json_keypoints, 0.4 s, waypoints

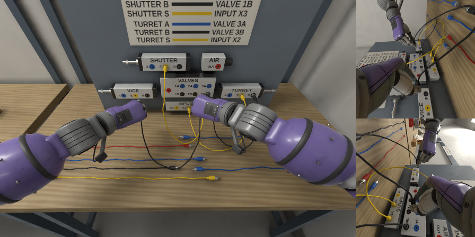R 586 -82 162, 83 -6 -56, 19 97 17, 1, tips 16 35 124, 18 57 126, 7 45 63, -11 43 56. L 584 137 155, 88 4 -47, -18 95 -25, 0, tips 15 -36 125, 16 -58 126, 6 -45 63, -10 -43 56. Base. Head 0 45. Camera 164 0 527, 71 0 -70, 0 -100 0
{"right": {"points": [487.2, -74.0, 229.6, 584.3, -91.7, 160.4, 588.3, -71.5, 164.1], "thumb": [15.7, 35.4, 124.2], "index": [18.2, 57.5, 126.5], "middle": [6.7, 45.3, 63.2], "ring": [-10.5, 43.4, 56.0]}, "left": {"points": [478.4, 131.8, 211.5, 582.4, 146.6, 152.5, 586.1, 127.4, 157.7], "thumb": [15.2, -36.1, 124.8], "index": [15.6, -58.2, 126.2], "middle": [6.4, -44.5, 63.1], "ring": [-10.1, -43.5, 56.0]}, "base": [0.0, 0.0, 0.000], "head": [0.000, 0.780]}

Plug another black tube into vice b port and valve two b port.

{"right": {"points": [547.6, -82.4, 196.3, 647.0, -79.9, 128.3, 647.2, -60.3, 132.3], "thumb": [17.9, 51.2, 118.9], "index": [19.0, 41.3, 120.3], "middle": [6.7, 45.3, 63.1]}, "left": {"points": [545.5, 142.0, 187.6, 645.7, 139.8, 120.9, 646.1, 120.3, 125.1], "thumb": [17.2, -53.7, 118.4], "index": [18.6, -41.2, 120.0], "middle": [6.4, -44.5, 63.0], "ring": [-10.1, -43.6, 56.1]}, "base": [0.2, 0.0, 0.000]}
